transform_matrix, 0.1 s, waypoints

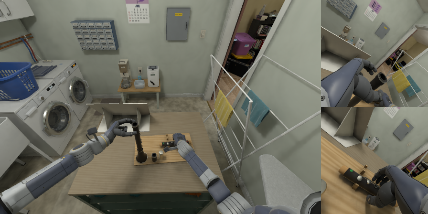R 604 -154 44, 24 1 -97, 97 0 24, 42, tips 15 18 125, 21 75 126, 4 75 125, -13 75 122, -28 76 109. L 534 94 330, 17 -95 -25, -98 -18 1, 53, tips 15 -13 124, 23 -82 126, 6 -80 125, -10 -40 66, -22 -39 60. Base. Head -5 42. Camera 117 -6 835, 74 -6 -67, -9 -100 0
right matrix: -0.004 0.970 0.243 0.604 1.000 0.002 0.008 -0.154 0.007 0.243 -0.970 0.044; gripper: 0.042; thumb: 0.015 0.018 0.125; index: 0.021 0.075 0.126; middle: 0.004 0.075 0.125; ring: -0.013 0.075 0.122; little: -0.028 0.076 0.109
left matrix: 0.057 -0.983 0.174 0.534 -0.246 -0.183 -0.952 0.094 0.968 0.012 -0.252 0.330; gripper: 0.053; thumb: 0.015 -0.013 0.124; index: 0.023 -0.082 0.126; middle: 0.006 -0.080 0.125; ring: -0.010 -0.040 0.066; little: -0.022 -0.039 0.060
base: 0.000 0.000 0.000
head: -0.087 0.732

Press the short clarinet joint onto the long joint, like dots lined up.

right matrix: -0.014 0.969 0.245 0.606 1.000 0.011 0.012 -0.153 0.009 0.245 -0.969 0.037; gripper: 0.026; thumb: 0.015 0.026 0.125; index: 0.021 0.065 0.126; middle: 0.004 0.067 0.125; ring: -0.013 0.065 0.122; little: -0.028 0.067 0.109
left matrix: 0.044 -0.984 0.170 0.535 -0.256 -0.176 -0.950 0.087 0.966 -0.002 -0.260 0.328; gripper: 0.038; thumb: 0.015 -0.020 0.124; index: 0.023 -0.073 0.126; middle: 0.006 -0.072 0.125
head: -0.077 0.735
